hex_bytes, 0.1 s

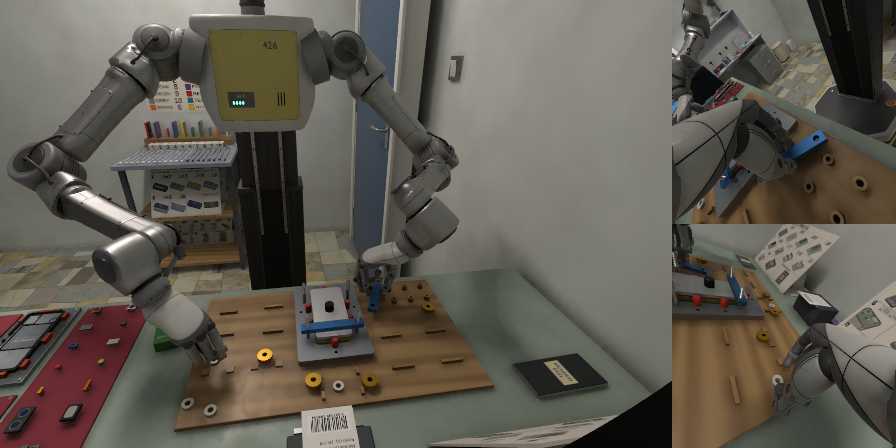R -238 508 460, 16 98 12, 80 -6 -60, 16, tips 16 28 123, 18 73 124, 7 47 80, -11 44 71. L 97 498 645, -2 100 0, 97 2 -24, 15, tips 15 -32 135, 26 -63 136, 6 -63 136, -11 -45 61. Base. Camera 544, 0 45 89, 100 -1 0

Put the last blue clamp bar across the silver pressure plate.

800800800800800800D808008008008008008008008008008008008007F77D97417FC7FD7C6FEA800800800800800800800800800800800800800800800
